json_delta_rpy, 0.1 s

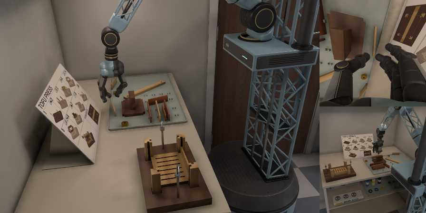R 783 17 93, 8 1 -100, 99 12 8, 14, tips 0 -20 176, 30 44 186, 0 17 178, -30 34 184. Camera 752 1290 687, -13 -87 -48, -98 18 -4

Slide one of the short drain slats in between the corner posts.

{"arm": {"position": {"x": 3.2, "y": 1.1, "z": -9.8}, "index": {"index_x": 0.0, "index_y": -1.3, "index_z": -0.3}}}
